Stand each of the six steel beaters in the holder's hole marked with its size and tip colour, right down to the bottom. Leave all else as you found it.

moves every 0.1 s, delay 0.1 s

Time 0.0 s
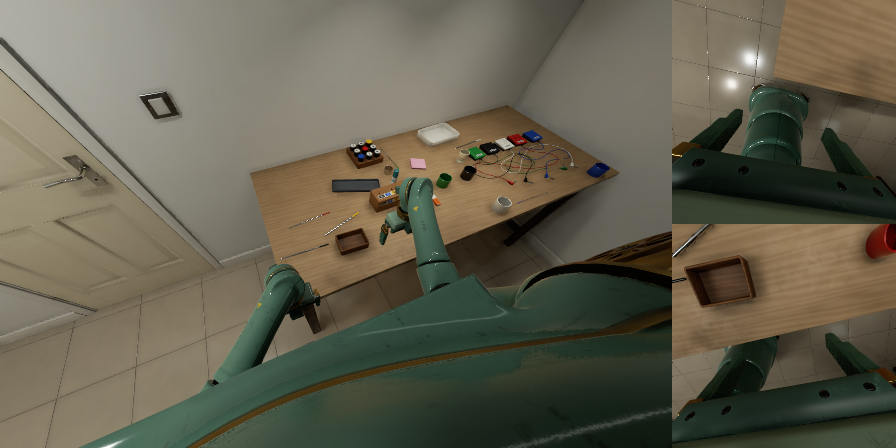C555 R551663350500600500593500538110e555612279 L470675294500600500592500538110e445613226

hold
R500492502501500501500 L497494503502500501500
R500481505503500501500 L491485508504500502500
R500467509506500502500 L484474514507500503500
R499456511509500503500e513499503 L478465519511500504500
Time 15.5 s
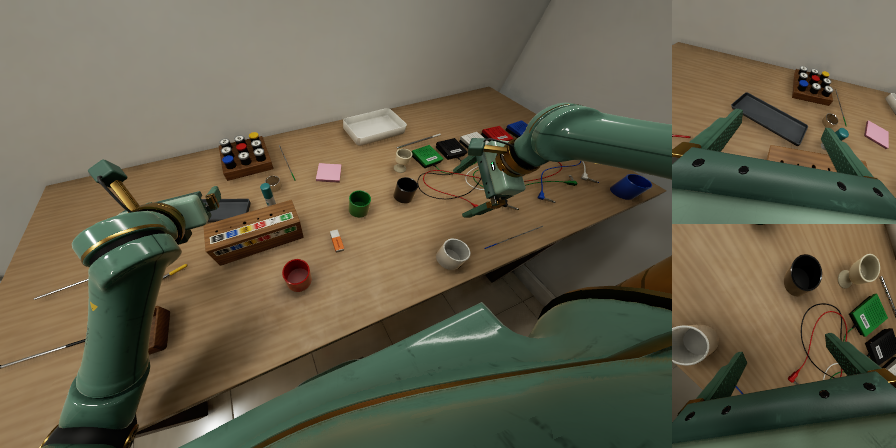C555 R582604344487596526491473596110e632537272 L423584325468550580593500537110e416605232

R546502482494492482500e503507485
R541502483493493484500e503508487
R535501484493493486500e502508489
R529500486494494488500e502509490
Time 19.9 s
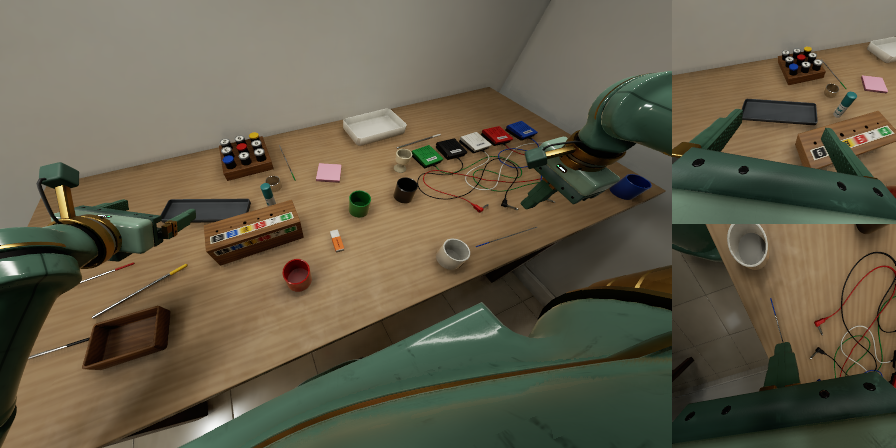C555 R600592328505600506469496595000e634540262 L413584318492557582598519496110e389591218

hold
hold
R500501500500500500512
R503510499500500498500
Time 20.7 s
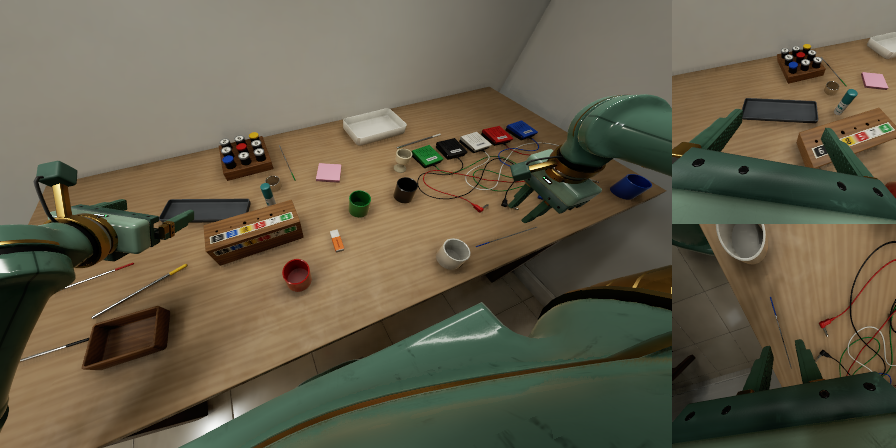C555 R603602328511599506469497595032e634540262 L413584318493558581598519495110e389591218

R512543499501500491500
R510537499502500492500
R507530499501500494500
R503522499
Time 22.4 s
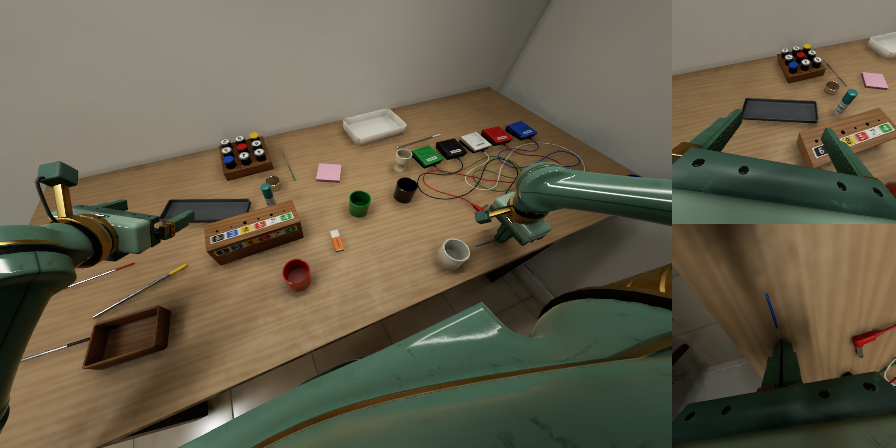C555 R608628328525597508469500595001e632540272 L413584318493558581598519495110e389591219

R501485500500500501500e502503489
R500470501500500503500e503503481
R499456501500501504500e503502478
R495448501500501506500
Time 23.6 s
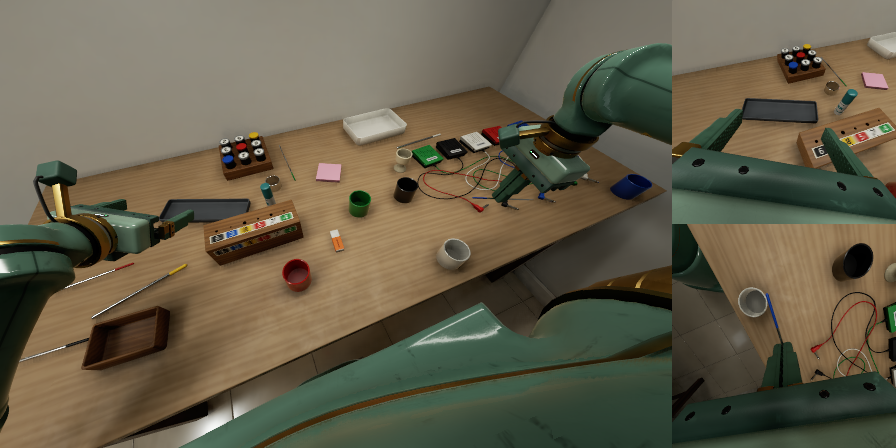C555 R580587328493600504477494597001e633539270 L413584318492558581598519495110e389591218

R439484499498503515500
R438484499498503515500
R438484500499503515500
R438484499499503516500
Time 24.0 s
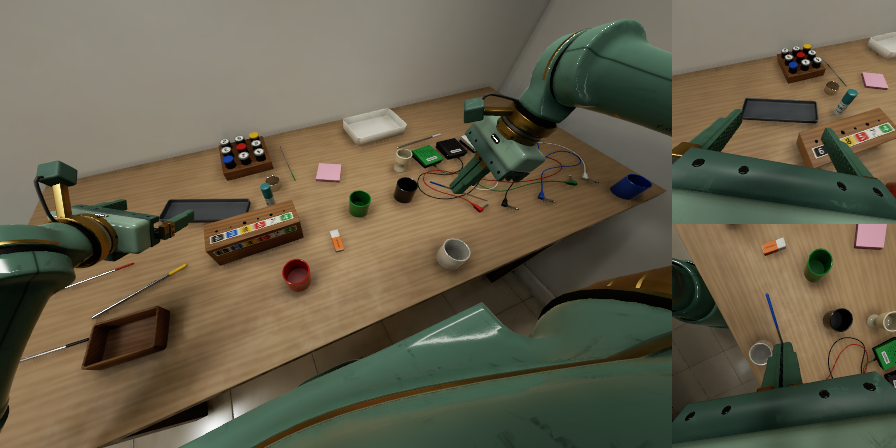C555 R551580328471596503483492598001e628536285 L413584318492558581598519495110e389591218

R438484499499503516500
R438485499498504516500
R438485499498504517500
R438485499499503517500e479494529
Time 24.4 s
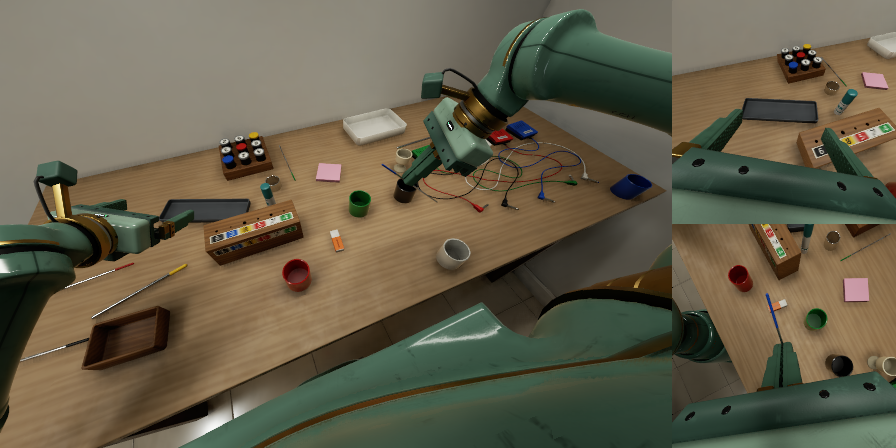C555 R526574327451587503491491599001e620534298 L413584318492558581598519495110e389591218

R438486498499503517500e477495529
R438486498499504517500e474496529
R438487498499504517500
R438487498499504517500
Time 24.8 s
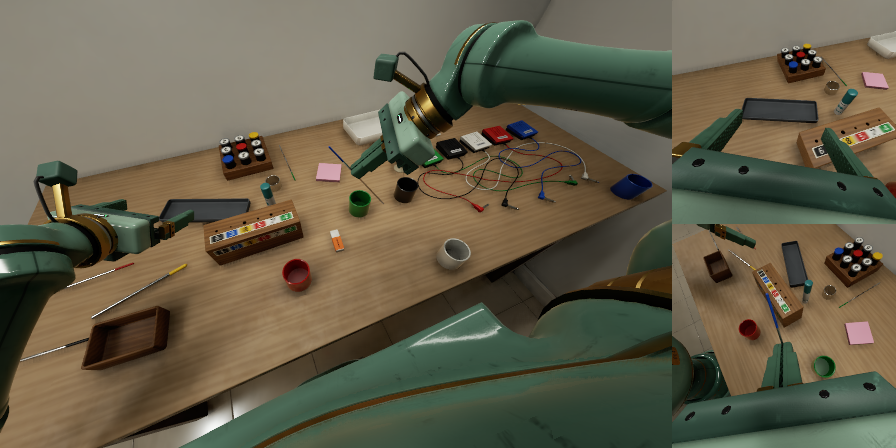C555 R504570326435576504496492600001e612532307 L413584318492558581598519495110e389591218

R438489498499504518500
R438490498499504518500
R438491497499503518500
R439492497499503518500
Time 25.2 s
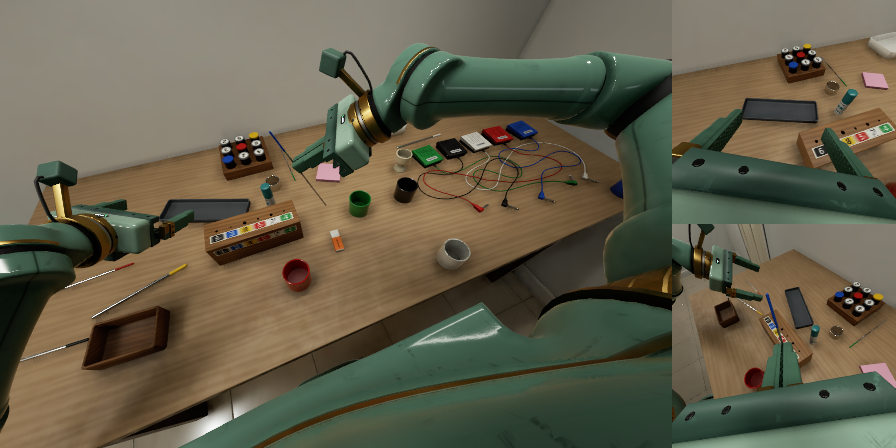C555 R478566326420559507504494600001e598534319 L413584318492558581598519495110e389591218

R439493497499504518500
R440494496499504517500
R439495496499504517500
R446501497499503515500
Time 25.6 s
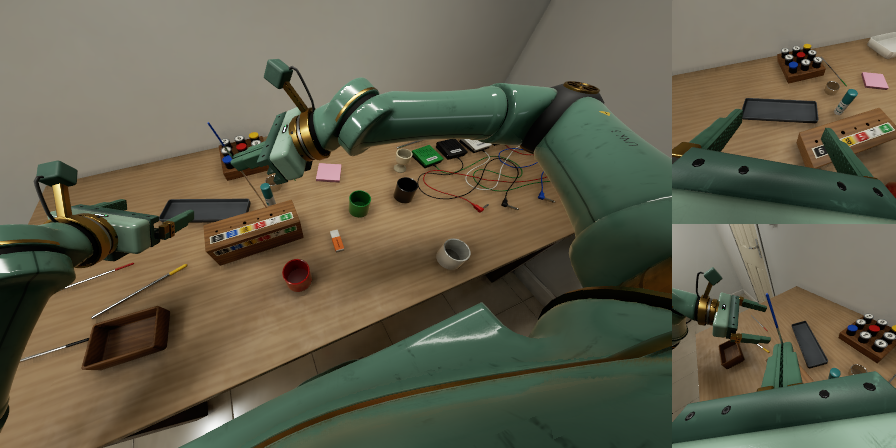C555 R453563324408539510509497600001e578545328 L413584318492558581598519495110e389591218

R456512497499503511500
R472520498499502507500
R488523498
R498519499
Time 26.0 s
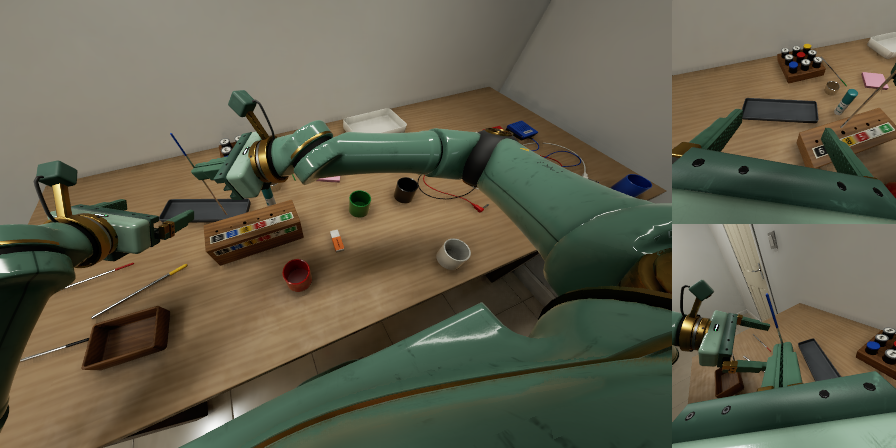C555 R438569323404527512512500599001e562561327 L413584318492558581598519495110e389591218

R501513499
R500507499
hold
R500501500
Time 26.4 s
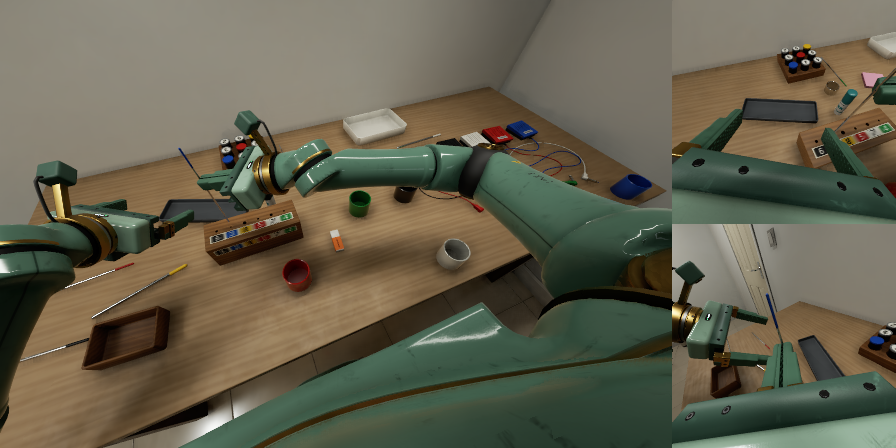C555 R437574323404526512513500599001e562567325 L413584318493558581598519495110e389591218

hold
hold
hold
R500503498
R500506497501500500500
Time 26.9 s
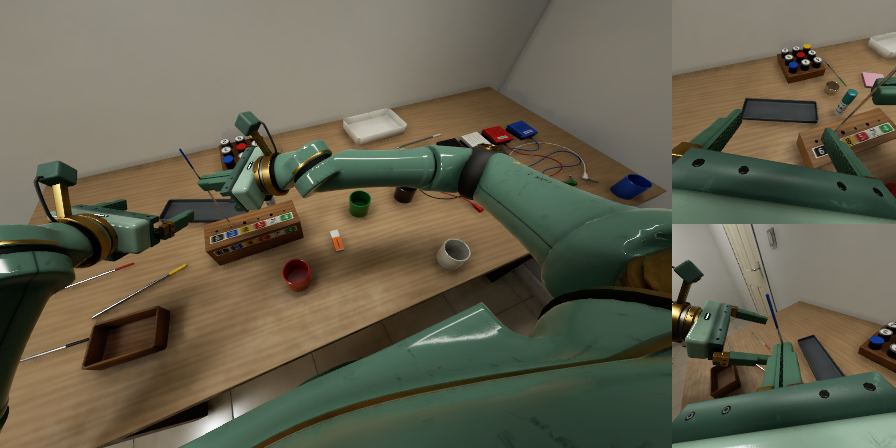C555 R437574323404526512513500599001e562567325 L413584318493558581598519495110e389591218

R500506497
R500503499
hold
R500501500
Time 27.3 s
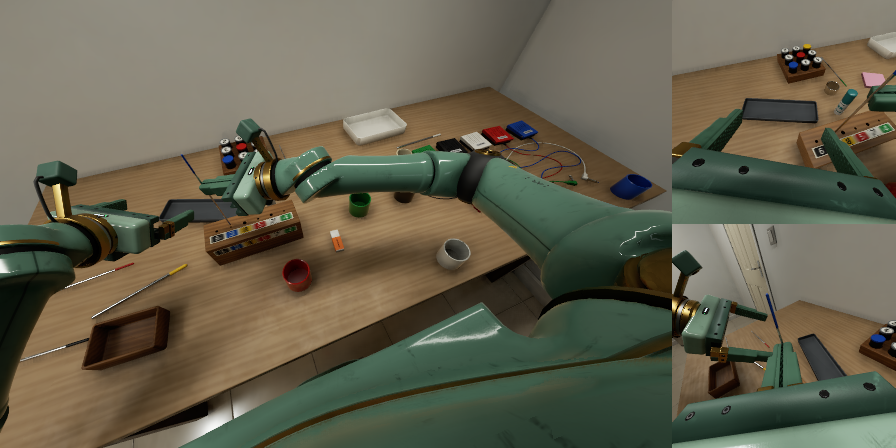C555 R437576323404526513513500599001e562569324 L413584318493558581598519495110e389591218

hold
hold
hold
R500500499499500501500
R500501498
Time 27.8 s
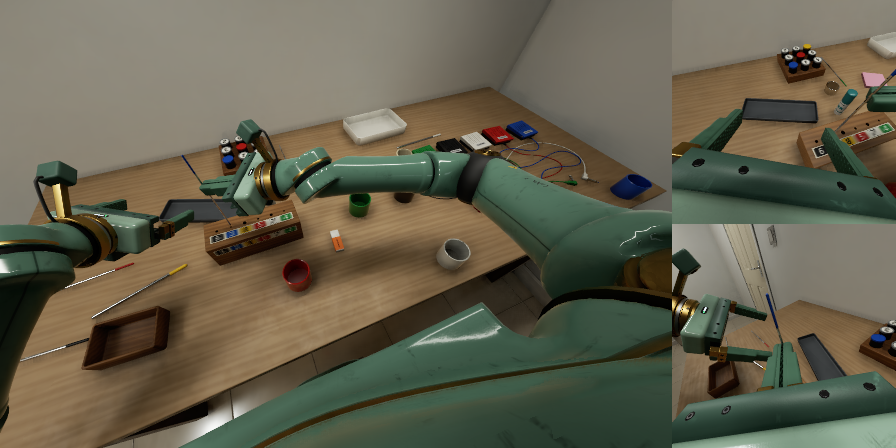C555 R437577323404526512513500599001e562569324 L413584318493558581598519495110e389591218

R500502499
hold
R500502500
hold
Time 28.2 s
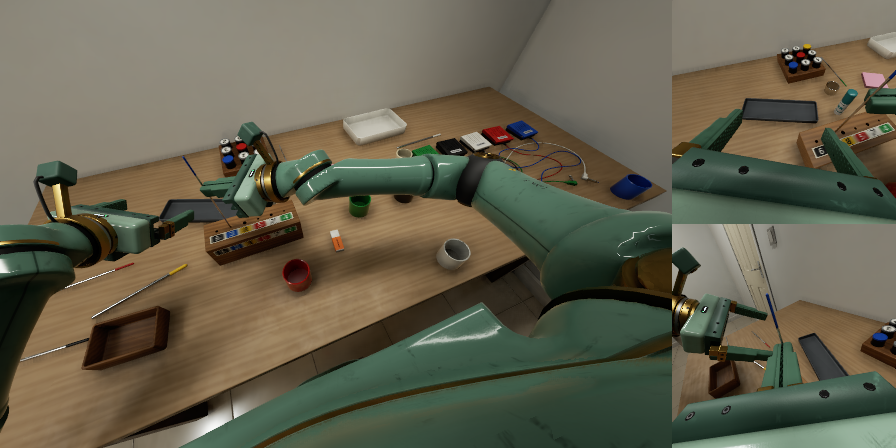C555 R437577322404525512513501599001e562570323 L413584318493558581598519495110e389591218

R500502499
R501502499
hold
hold
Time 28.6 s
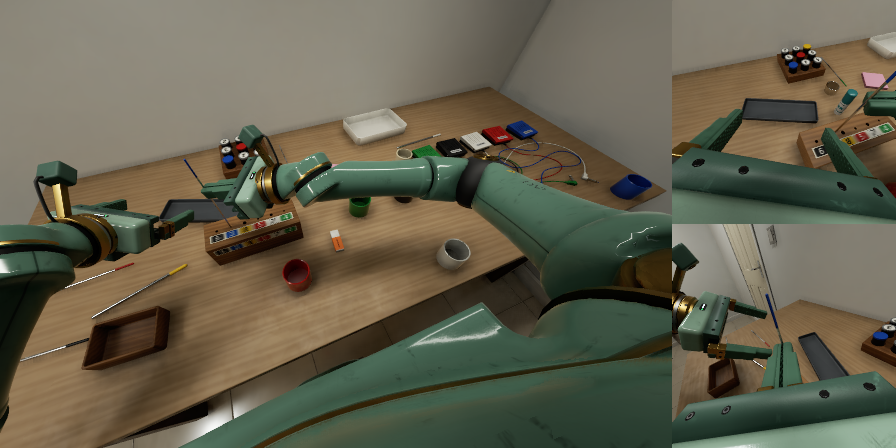C555 R437578322404525512513501599001e562571323 L413584318493558581598519495110e389591218

R500500500
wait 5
R500499499
hold
hold
R501502499
R501505499
R501510500
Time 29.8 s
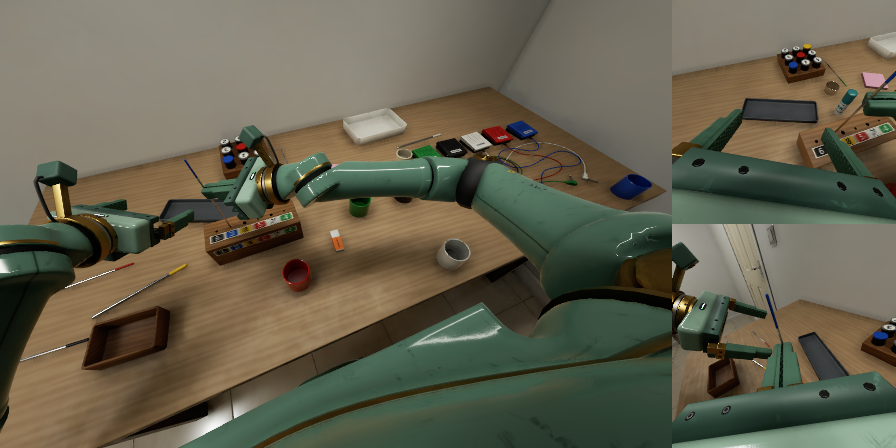C555 R437579322404525512513501599001e562571323 L413584318493558581598519495110e389591218

R500513500
R500515500
R500516499
R500516499
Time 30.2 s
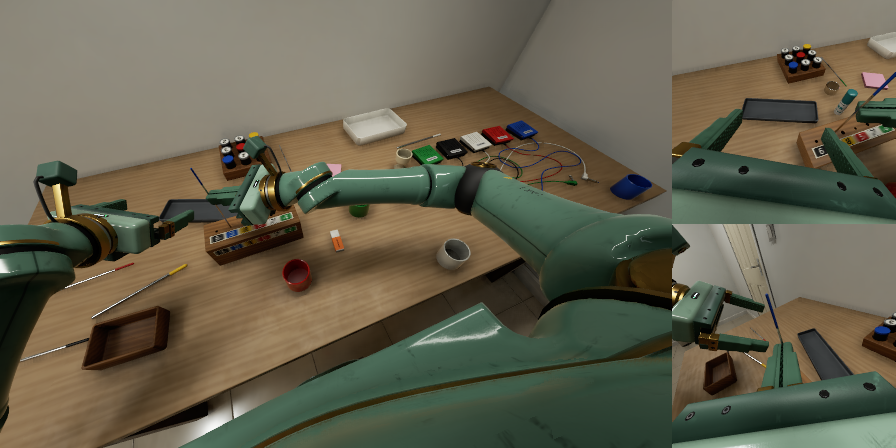C555 R437584322404525512513501599001e563574321 L413584318493558581598519495110e389591218

R500515499
R501513500
R501510500
R501508500
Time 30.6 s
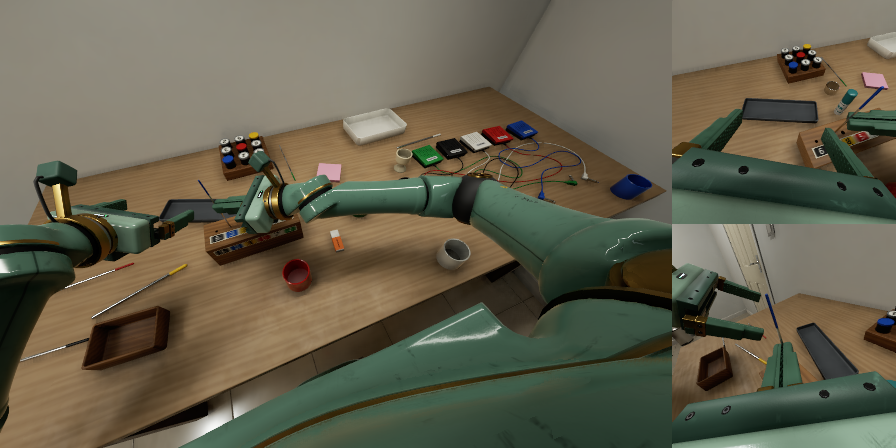C555 R437590322404525512513501599001e563578319 L413584318493558581598519495110e389591218

R500506499
hold
hold
R501501500500500500513
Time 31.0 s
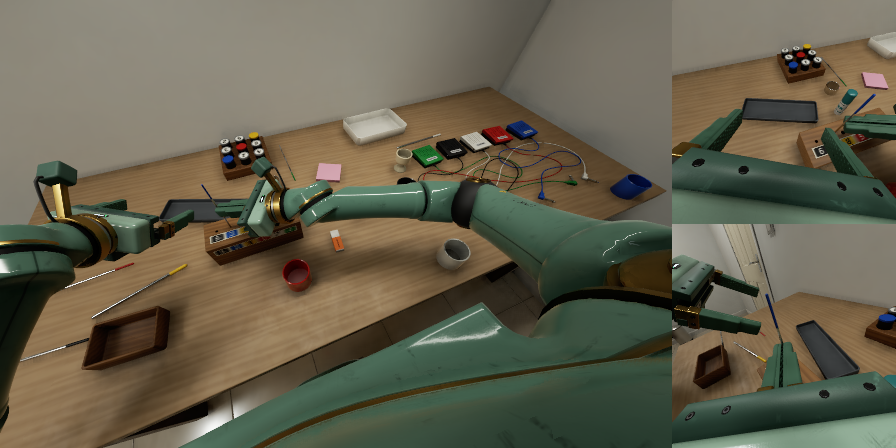C555 R437593322404525512513501599001e563580318 L413584318493558581598519495110e389591218

hold
hold
hold
hold
hold
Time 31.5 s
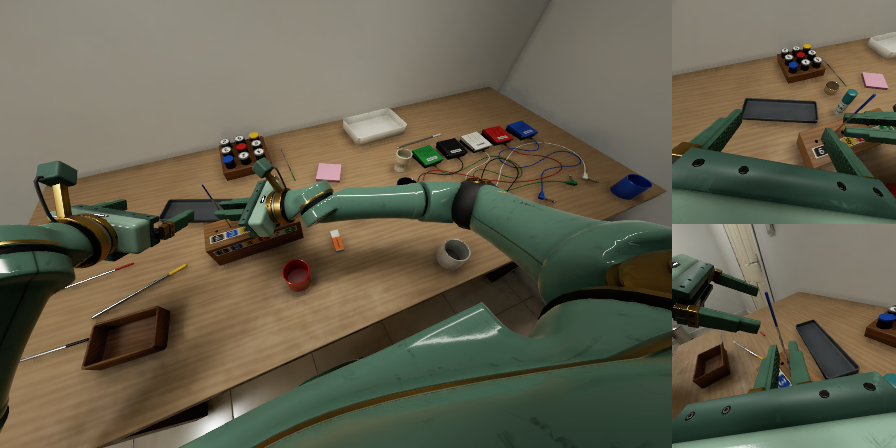C555 R437593322404525512513501599014e563580318 L413584318493558581598519495110e389591218

R511497498 L492500497497502502490
R524494497500500499503e523491502 L484501495493505503475
R537492499499502495500e533481505 L477501493489508505500
R545489504498504491513 L473502492487509506484
